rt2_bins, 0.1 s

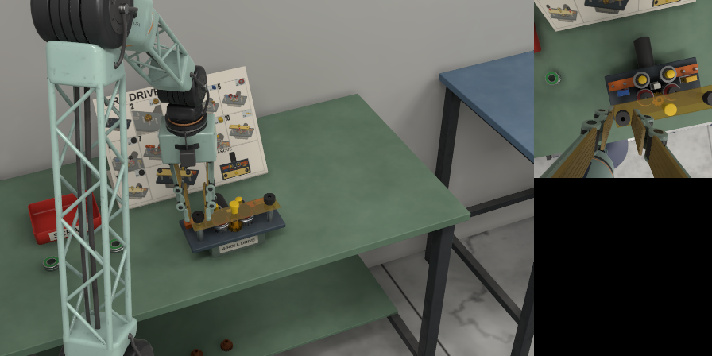R 454 -296 153, 0 0 -100, -33 -94 0, 36. Base. Camera -893 1 1298, 75 -26 -61, -36 -93 -4

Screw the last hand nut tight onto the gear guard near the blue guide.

0 128 128 128 128 128 128 203 128 128 128
